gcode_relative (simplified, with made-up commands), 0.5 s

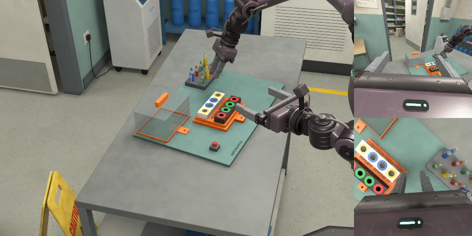R 576 -347 116, 38 18 -91, 42 -91 0, 32. L 425 220 376, 73 -68 -7, -69 -73 -3, 110. Base. Camera 454 1279 1087, 14 -80 -59, -99 -13 -5

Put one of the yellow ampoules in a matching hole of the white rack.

T1 G91 G1 X34.0 Y-87.4 Z6.7 A0.7 B-0.7 C-25.7 S27.7
T2 G91 G1 X0.2 Y-0.3 Z0.0
